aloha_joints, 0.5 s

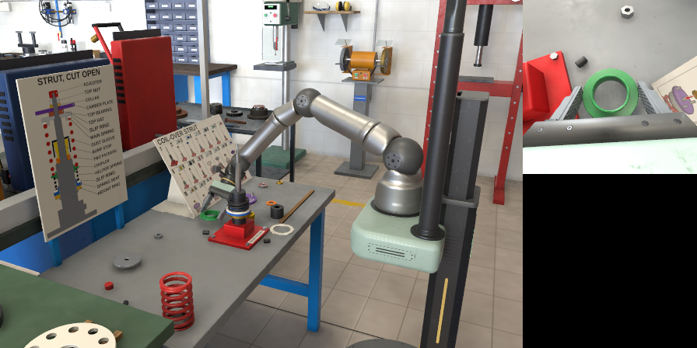R joints 21 67 18 75 -138 -45 60, 693 45 759, 20 68 -71, 96 -28 0, 85. Torso joints 502. Base. Camera -172 1387 1483, 41 -84 -34, -90 -44 -1
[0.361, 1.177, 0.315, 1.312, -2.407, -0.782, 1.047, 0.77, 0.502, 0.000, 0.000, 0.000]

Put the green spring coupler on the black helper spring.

[0.395, 0.897, 0.347, 1.552, -2.316, -0.693, 1.163, 0.68, 0.502, 0.000, 0.000, 0.000]
